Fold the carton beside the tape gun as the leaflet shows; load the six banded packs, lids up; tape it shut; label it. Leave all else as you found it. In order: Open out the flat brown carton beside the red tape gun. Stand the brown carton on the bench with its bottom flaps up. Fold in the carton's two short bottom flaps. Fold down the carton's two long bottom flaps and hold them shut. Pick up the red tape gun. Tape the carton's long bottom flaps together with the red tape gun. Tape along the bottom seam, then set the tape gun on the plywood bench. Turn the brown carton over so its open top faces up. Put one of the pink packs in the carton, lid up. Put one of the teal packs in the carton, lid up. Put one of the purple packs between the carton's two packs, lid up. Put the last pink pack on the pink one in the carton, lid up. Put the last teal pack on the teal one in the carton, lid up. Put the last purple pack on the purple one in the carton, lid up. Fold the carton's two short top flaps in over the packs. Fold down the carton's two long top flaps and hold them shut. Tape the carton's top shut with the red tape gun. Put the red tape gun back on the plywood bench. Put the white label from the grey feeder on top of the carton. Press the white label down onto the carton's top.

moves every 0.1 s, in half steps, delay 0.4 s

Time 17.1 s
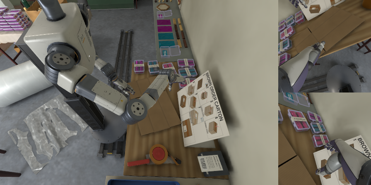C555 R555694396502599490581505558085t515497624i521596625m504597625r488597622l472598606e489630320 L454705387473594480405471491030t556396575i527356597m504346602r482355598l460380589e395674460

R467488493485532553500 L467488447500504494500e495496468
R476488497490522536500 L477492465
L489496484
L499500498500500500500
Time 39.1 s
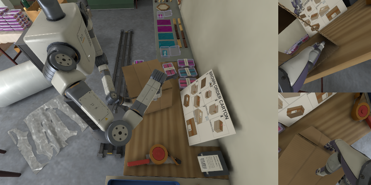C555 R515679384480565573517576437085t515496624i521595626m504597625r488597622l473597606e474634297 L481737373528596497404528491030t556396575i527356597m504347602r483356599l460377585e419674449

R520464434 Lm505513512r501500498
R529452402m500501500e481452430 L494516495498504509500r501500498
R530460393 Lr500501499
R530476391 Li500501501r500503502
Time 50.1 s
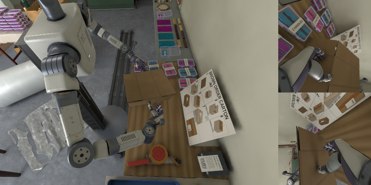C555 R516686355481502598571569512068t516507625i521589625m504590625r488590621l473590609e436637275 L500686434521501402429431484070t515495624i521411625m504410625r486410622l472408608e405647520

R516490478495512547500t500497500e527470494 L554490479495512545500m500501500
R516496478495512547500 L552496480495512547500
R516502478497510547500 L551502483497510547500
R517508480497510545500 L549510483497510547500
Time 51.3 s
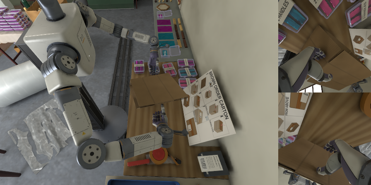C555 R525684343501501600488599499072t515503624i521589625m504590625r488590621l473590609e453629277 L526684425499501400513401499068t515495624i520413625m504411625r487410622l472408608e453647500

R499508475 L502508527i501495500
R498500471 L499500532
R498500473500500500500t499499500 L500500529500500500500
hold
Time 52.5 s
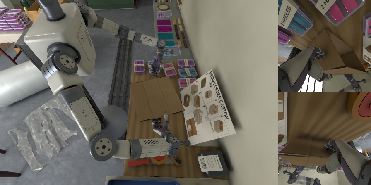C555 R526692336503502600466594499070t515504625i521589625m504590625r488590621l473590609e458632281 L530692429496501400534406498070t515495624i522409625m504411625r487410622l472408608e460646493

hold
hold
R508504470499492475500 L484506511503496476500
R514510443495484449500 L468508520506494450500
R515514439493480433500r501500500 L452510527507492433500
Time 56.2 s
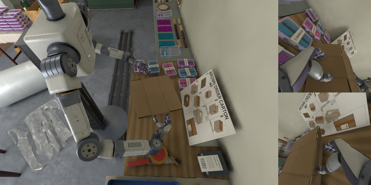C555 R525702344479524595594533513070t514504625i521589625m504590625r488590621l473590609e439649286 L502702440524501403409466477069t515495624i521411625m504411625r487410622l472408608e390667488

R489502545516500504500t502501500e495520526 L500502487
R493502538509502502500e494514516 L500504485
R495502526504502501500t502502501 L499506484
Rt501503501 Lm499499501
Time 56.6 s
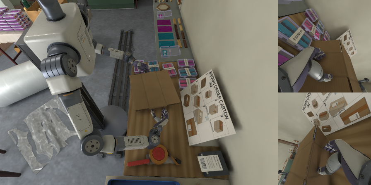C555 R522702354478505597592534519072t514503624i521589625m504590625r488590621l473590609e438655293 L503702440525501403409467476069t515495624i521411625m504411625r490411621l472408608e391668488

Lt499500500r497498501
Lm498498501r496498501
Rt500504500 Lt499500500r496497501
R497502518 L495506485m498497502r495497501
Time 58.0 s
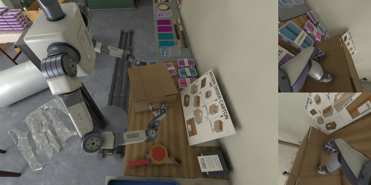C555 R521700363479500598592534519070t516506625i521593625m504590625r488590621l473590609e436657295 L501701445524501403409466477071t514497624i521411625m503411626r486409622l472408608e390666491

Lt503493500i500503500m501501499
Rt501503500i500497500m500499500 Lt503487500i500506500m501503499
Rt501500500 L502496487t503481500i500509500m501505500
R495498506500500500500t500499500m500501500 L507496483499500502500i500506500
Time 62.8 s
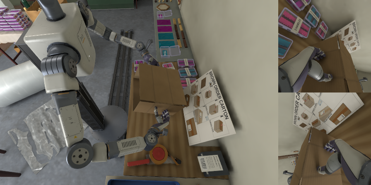C555 R525685344497496600576565505069t515505624i521590625m504589625r488590621l473592608e434639277 L522682428504505400423436493070t515496625i521411626m504410625r488410622l472408608e425655509

R504486505500500542500 L516484485503500543500
R504490507499500540500 L513490488502498541500
R503494510500500542500 L511492488502498541500
R503498510502500541500 L507498489503500543500t503498500m499501500
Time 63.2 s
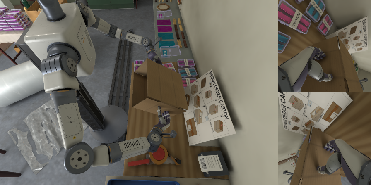C555 R527680340502496600553585503069t516505624i521590625m504589625r488590621l473592608e440628271 L528676424499507400446416495070t515495625i521411626m504411625r488410622l472408608e441650508

R501504510502500541500 L507502489503500543500
R501510510499498540500 L509510489502500541500
R501514510499498540500 L510516491502500541500t503499500
R501520510502498541500 L510522491502500541500
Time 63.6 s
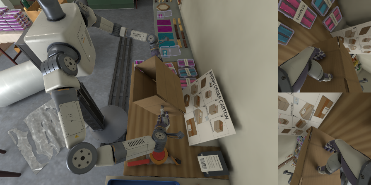C555 R528679340503496600528596503069t516505624i521590625m504589625r488590621l473592608e445625272 L530674424497507400470405494069t515495625i521411626m504410625r488410622l472408608e449646505

R501526510502500541500 L507528489503500543500
R501532510502500541500t499503500m500497500r500492500l500493501 L505536490504500543500
R500536508502498541500 L505540490503500543500
R499540511501498537500r500496500l499500500 L503544491503500539500t503500500
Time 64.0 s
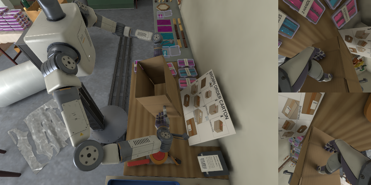C555 R529680340504496600506600504069t516506624i521590625m504589625r488590621l473592608e449626273 L532676423495506400493400494069t515495624i521411626m504410625r488410622l472408608e454645502

R500542508502498533500r500498500l499499500 L503544491502500533500
R499534502501498523500 L501534498502500522500t502500500
R499518490e517502514 L501516510502500512500m500501501
R498504478 L501502523
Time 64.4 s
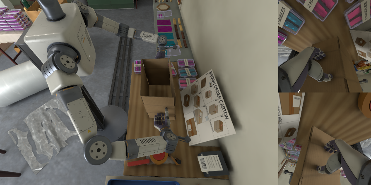C555 R529686340506496600478597505068t516506624i521591625m504587625r488584621l473586609e455630279 L533683423493506400520402492069t516495624i521411626m504410625r488410622l472408608e462643494

R498500467t500497500m500503500r500507500l500507499 L501498531t498501500
R496502474 L502498527m500499500
Lm500499499
Rt500498500 Lt499500500
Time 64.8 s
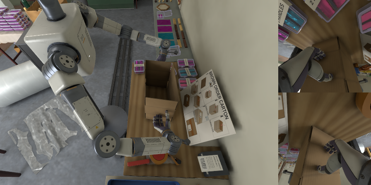C555 R528693340505496600463593506066t515508624i521590625m504587625r488583621l472585609e461633284 L534689424492506400536407492069t517495624i521411626m504411625r488410622l472408608e467642488

R502500499
hold
hold
hold
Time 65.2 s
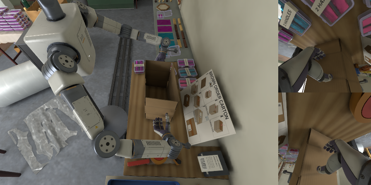C555 R528693335505496600463593505069t515505624i521589625m504589625r488589621l472592608e461632284 L534689428492506400536407491070t516496624i521411626m504411626r488410622l472408608e467642489

hold
hold
R502500499 L502502501
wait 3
R508484491505486474500 L504492505503516476500t500492500i500507500m500507500r500507500l500508501
R516466485507472448500 L509484510506532450500t500488500i500511500m500512500r500512500l500513501e504482520
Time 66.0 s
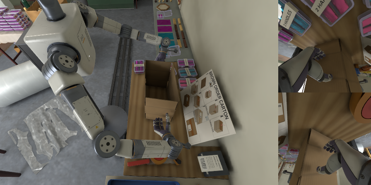C555 R528693335505496600463593505070t515504624i521589625m504589625r488590621l472592608e461632284 L534689428492506400536407491070t515496624i521411626m504411625r488410622l472408608e467642489

R521452479510464428500 L513476515508546435500t500488500i500511500m500512500r500512500l500512500
R519450480509462426500 L510478514510548434500t500489500i500512500m500512500r500512500l500510499
R517450480509462426500 L508476514508550435500t500490500i500512500m500512500r500512500l500511500
R518448482509462426500 L504476513508550435500t500491500i500512500m500512500r500512500l500507500
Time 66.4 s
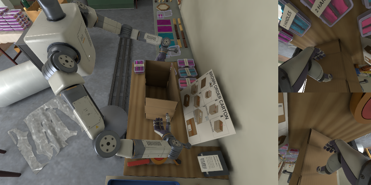C555 R529691334500494600472596505070t515504624i521589625m504589625r488590621l472592608e462632284 L535688429487508401527405488063t515492624i521414626m504414625r488413622l472413610e467640490

R516446485512462428500 L503472511506552438500t500491500i500506500m500505500r500505500l500506500
R517446487512464428500 L501470510505552440500t500497500i500504500m500504500r500504500l500504500
R515446487513464425500e508486498 L499468511503554441500t500496500
R514446490513466425500 L497468511501554439500t500498499i500503499
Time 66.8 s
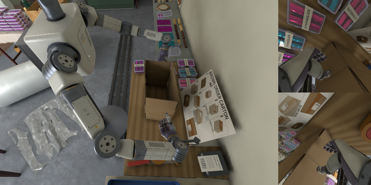C555 R531683330475495597512599509070t515504624i521589625m504589625r488590621l472592608e462630284 L535685432466522409486403482038t515480624i521428626m504428625r488427622l472426609e468637493

R512444490513466425500 L493466511501556439500t500491498i500506498m500503499
R508444493514466427500 L490464509501554439500t500497500i500502500m500501500
R509446495514466427500 L488462508499554442500t500494499i500503500m500502500
R508446500515468426500 L487460506497554442500t499503501i500497501m500499501e479492534
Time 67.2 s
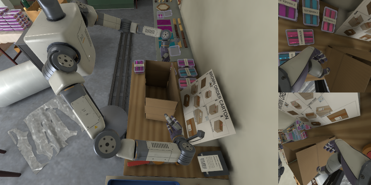C555 R534673327452506588553581524070t515504624i521589625m504589625r488590621l472592608e464629284 L535680435450543424443418491023t516473624i521435626m504435625r488434622l472433609e466635498

R509448503515468426500 L485458505497554442500m500499500e477492534
R507446504517468426500 L480454502497554440500e472494533
R506446507517470424500 L475452499494554439500
R506446507517472424500 L472450498492554440500t500501500
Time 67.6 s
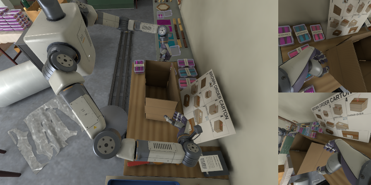C555 R535663325441526576577545545070t515504624i521589625m504589625r488590621l472592608e465627283 L533674437448564444417448517015t516468624i521438625m504437625r488435622l472433609e462634504

R503448510517472424500e505498503 L469448495488552439500
R503448511519472425500e506498505 L467448487486552439500
R502450514521474425500 L462450478480550439500
R501448516522474427500 L457452469478550440500
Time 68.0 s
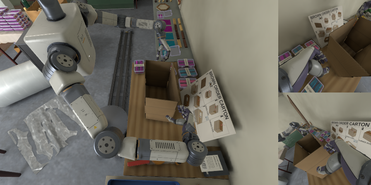C555 R537653326446550568576494565070t515504624i521589625m504589625r488590621l472592608e466627284 L530665438463584461416487553019t515470624i521436625m504436625r488435622l472433609e456633512

R497448518524476426500 L449456455472548442500
R498446520524476426500 L442462440469548445500
R496448522526478425500 L436468425464544448500
R497450524525480430500 L437474421461538455500
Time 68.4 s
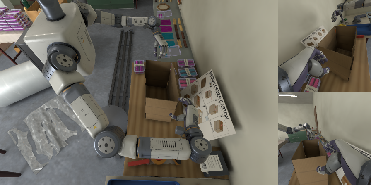C555 R538644328460564566553457573070t515504624i521589625m504589625r488590621l472592608e467627285 L525657436483591462437520575020t515471624i521436625m504436625r488435622l472433609e450635515

R498468515517486453500 L457484446472524471500
Re503498503 L482494476
hold
hold
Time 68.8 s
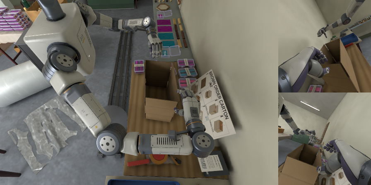C555 R539633332486567573507427568070t515504624i521589625m504589625r488590621l472592608e469630289 L513648423504582443481556580020t515471624i521436625m504436625r488435622l472433609e442646511

R500500500 L500500500
Rt500499500i500502500
Rt500489500i500513497m500507499r500503500
Rt500475495i500525492m500518496r499513498l499507497
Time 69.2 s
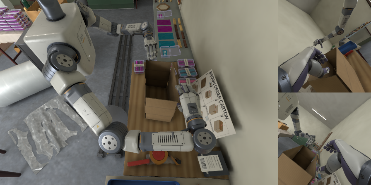C555 R539630334492564576493423564070t515504624i521589625m504589625r488590621l472592608e469630289 L510646418507576436492565576020t515471624i521436625m504436625r488435622l472433609e441648509

Rt500466486i500533485m500529490r499528492l499518490
Rt502472484i500528484m500534484r500530488l498525483
Rt499483487i500517489m500524487r500527486l499523482
Rt500493493l498519482
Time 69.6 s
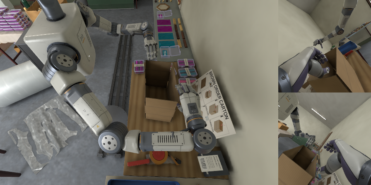C555 R539630334492564576493423564090t515494624i521601623m504596624r488593621l472593608e469630289 L510646418507576436492564576020t515471624i521436625m504436625r488435622l472433609e441648509

Rt499497496m500504497r500509494
Rt500498498
B500504498
B502516491
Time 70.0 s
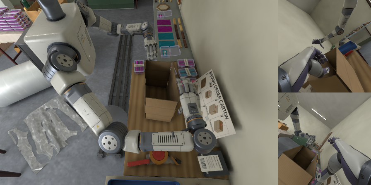C555 R539630334492564576493423564096t515465608i521629607m504629609r487627607l471619591e469630289 L510646418507576436492564576020t515471624i521436625m504436625r488435622l472433609e441648509

B504532482
B506547474
B506555470
B505556469
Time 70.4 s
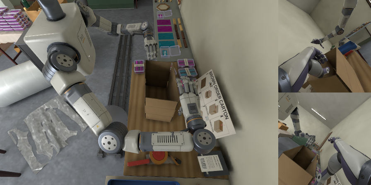C555 R538630334492564576494423564096t515464606i521629607m504630608r487631605l469625583e469630289 L510646418507577436492564576020t515471624i521436625m504436625r488435622l472433609e441648509

B503549472
B502536479
B501519489
hold
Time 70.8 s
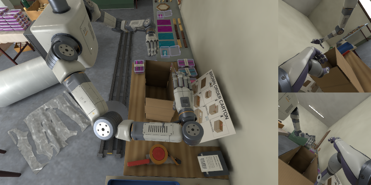C555 R534630343498564576498424564096t515464606i521629607m504630608r487631605l469625583e462630301 L511646429502576436498564576020t515471624i521436625m504436625r488435622l472433609e449648523

hold
hold
hold
hold
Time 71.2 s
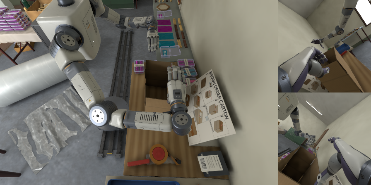C555 R530630350502565576502424565096t515464606i521629607m504630608r487631605l469625583e456630314 L512646437499576435502565576020t515471624i521436625m504436625r488435622l472433609e456648535

hold
hold
hold
R499506498 L499504498
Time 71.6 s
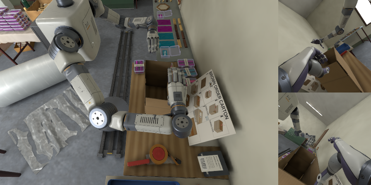C555 R530630348502564577502423564096t515464606i521629607m504630608r487631605l469625583e456630313 L512646436499577436501564577020t515471624i521436625m504436625r488435622l472433609e456648535

R499532504 L499532498
R497562511500502500500 L501562498500502500500
R496582516 L501582496
R497580518 L502580491
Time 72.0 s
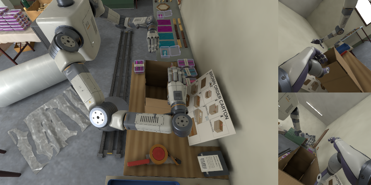C555 R530630349502564577502423564096t515464606i521629607m504630608r487631605l469625583e456630313 L512646436499577436501564577020t515471624i521436625m504436625r488435622l472433609e456648535

R500556534 L499554469502502499500
R500526550496502499500 L498522446506502498500
R503510566489500499500e490510501 L498502432518500499500
R502514570481500499500 L499500434529500500500
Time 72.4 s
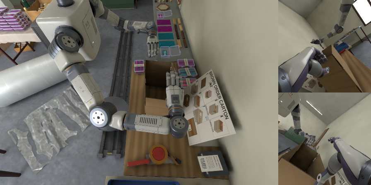C555 R530641351502564577502423564096t515464606i521629607m504630608r487631605l469625583e454634315 L512657435498576436502564576020t515471624i521436625m504436625r488435622l472433609e454651533

R503524572475500501500 L498504438539498499500
R502534570475500501500 L500512444541500498500
R503544566475500501500 L499520448541500498500m500497501
R502552562475500501500 L498528452541500498500
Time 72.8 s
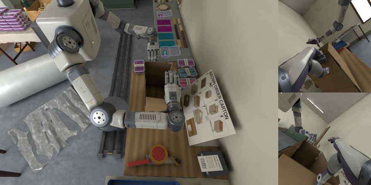C555 R530648362502569572502428569096t515463606i521629607m504630608r487631605l469625583e453638317 L512663424498583444503556583019t515471624i521436625m504437625r488435622l472434609e459653526

R503558551475502501500t500501501 L498534459543500497500
R503566545475502501500 L500540465544500499500i500497500m501497501e552470449
R502568535477500501500 L500544473540500501500i501497501
R502570527475500501500 L500544479535500500500m500498501
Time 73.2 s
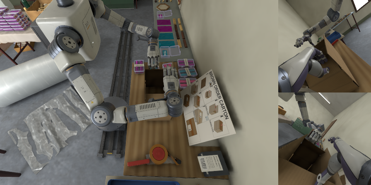C555 R530654373502580560502440580096t515463606i521629607m504630608r487631605l469625583e453639318 L512665416499593464503536593018t515471624i521438625m504437625r488435622l472434609e468648521

R501562518471500500500 L500534487525500499500
R502554514465500502500 L500520494515500500500i500497501m500499501
R501544510463500501500 L499514498506500500500i499500500m500501500
R502540508461500501500
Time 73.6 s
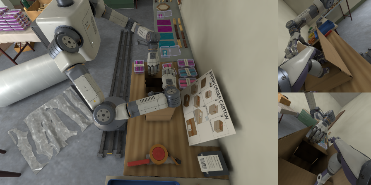C555 R531668381501590543503457590096t515463606i521629607m504630608r487631605l469625583e455640321 L512673411500600493503507600020t515471624i521437625m505435625r488435622l472434609e479642509

R502538506459500502500 Lm500502499
R504536505461500501500t501501501 Li500501500
R503524503475500501500e516488504 Lt501498501
hold
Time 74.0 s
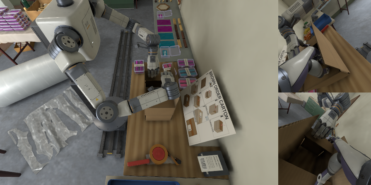C555 R531677383501598519503481598096t515464606i521629607m504630608r487631605l469625583e458639322 L512674410500600501503499600022t514472624i521435626m504434626r488435622l472434609e481641506

R501504498500500500500
hold
Lt501498499
hold
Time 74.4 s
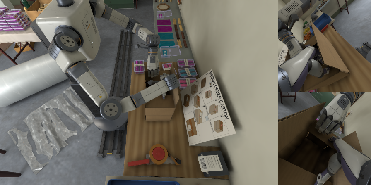C555 R531682383500600500503500600096t515463606i521629607m504631608r487631605l469625583e461637323 L512675410500600501503499600021t515471625i521436626m504436625r488435622l472434609e481641506

L502484501499500504500
L502442499499500511500
Rm500499501 L502406499498500520500
L496402499499500525500t500501500
L490422501501500531500
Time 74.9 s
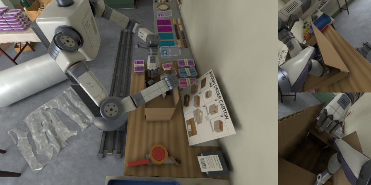C555 R531682383500600499503501600096t515463606i521629607m504631608r487631605l469625583e462636323 L512675410500600501503499600020t515471624i521436626m504436625r488435622l472434609e482641506

L484444501501500537500
Rm500499502 L482460501501500539500
Rt499501501 L480466502502500541500
L479466500502500541500
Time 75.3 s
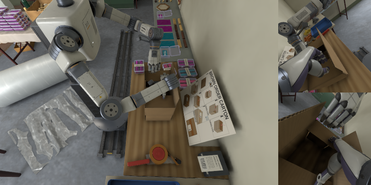C555 R531681383500600500503500600096t515464606i521629607m504631608r487631605l469625583e461636323 L510659410488599501503500600019t515470624i521436626m504436625r488435622l472434609e487634504

L477468501501500544500
L477468501500500542500
L477470501502500541500
L475474501503498543500
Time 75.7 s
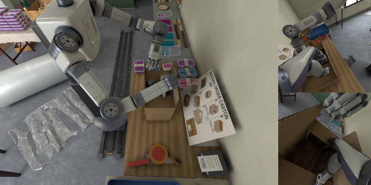C555 R531681383500600500503500600096t515464606i521629607m504631608r487631605l469625583e461636323 L505651410463593502504500600020t515471624i521436626m504436625r488435622l472434609e488633500

L471484500503500543500
Rm499498500 L465496502502500541500
L461506503502500541500
L457514503502500541500e480528508
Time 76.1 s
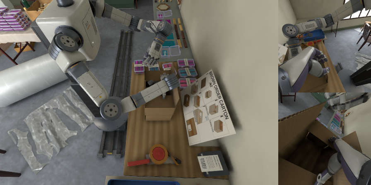C555 R531681383500600500503500600096t515464606i521629607m504631609r487631605l469625583e461636323 L500644411438579502504500600020t515471624i521436626m504436625r488435622l472434609e488634497

L454518501501500544500e480524516
L471520500500500534500e488514514
L502522501501498518500
L531522499
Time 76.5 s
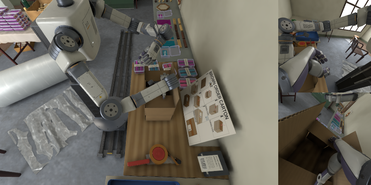C555 R531681383500600500503500600096t515464606i521629607m504631608r487631605l469625583e461636323 L492642411419559503503500600020t515471624i521436626m504436625r488435622l472434609e485639496

L541522498501500502500
Rm500498502 L543522497499500498500
Rm501498502 L546528499500500492500l497499500
L548536498501500483500l495498500
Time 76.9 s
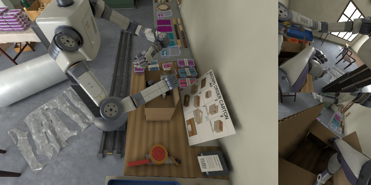C555 R531681383500600500503500600096t515464606i521629607m504631607r487631605l469625583e461636323 L488645412410543503503500600020t515471624i521436626m504436625r488435622l472434609e484640497

Rt501501501 L548542498503500476500
Rm502498502 L543548497504500472500l493497501
Rt502501501 L535550498503500470500l492497501
L527550498501500468500l492497501
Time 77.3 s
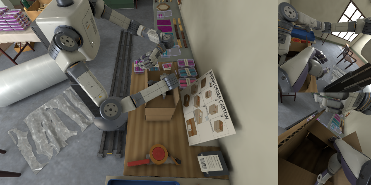C555 R531681383500600500503500600096t514464606i521629607m503631608r487631605l469625583e461636323 L495648411411545502503501600020t515471624i521436626m504436625r488435622l478435609e486638494

Rm502498501 L520548498500500465500l491497501
L514540498502502470500
Ll493498500
Ll493499500
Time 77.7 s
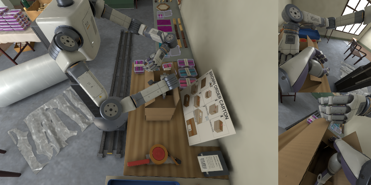C555 R531681383500600500503500600096t514464606i521629607m504630609r487631605l469625583e461636323 L503655411420560502503501600020t515471624i521436626m504436625r488435622l477434609e488635492

hold
Rt502501501
Rt502501500m501498500 L504506501
R499498498 Ll494499500
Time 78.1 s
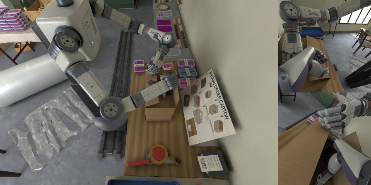C555 R531681383500600500503500600096t514464606i521629607m504630609r487631605l469625583e461636323 L506662411433574502504500600020t515471624i521436626m504436625r488435622l474432609e488636494

R501462489
R502424480501500498500t503501501
R510412476501500489500t502500501m500499501
R516424478500500479500t499499500m499501500 L502508499501498498500
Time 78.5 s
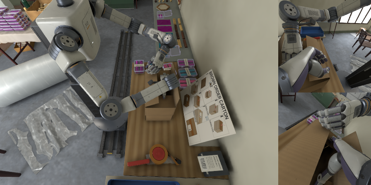C555 R531681383500600500503500600096t514464606i521629607m504630608r487631605l469625583e461636323 L506662411433574503504500600020t515471624i521436626m504436625r488435622l473433609e488636494

R526446482499500469500m499502500 L500522500501498489500
R535462483499500463500 L498540501500500479500l494499501
R538470487498500459500 L494552502500500471500l494499501
R538472487498500459500 L494552502502500470500l494499501e488512529
